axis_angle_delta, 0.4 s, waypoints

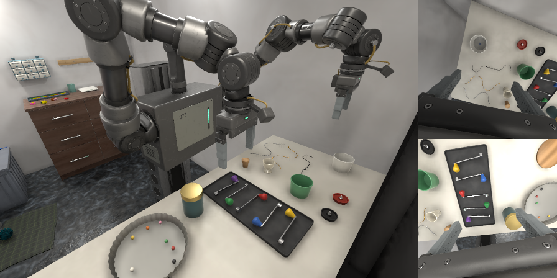R 435 -137 218, 0 0 -100, 0 -100 0, 110. L 580 263 251, 0 0 -100, 0 -100 0, 102. Base. Camera 689 -505 499, -61 64 -47, 74 68 -4

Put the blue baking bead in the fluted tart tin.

right position: 0.0 0.1 0.1
left position: 2.2 2.0 -8.0; rotation: -0.67 -0.74 0.03 0.1; gripper: 3.3
base: 0.0 0.0 0.0
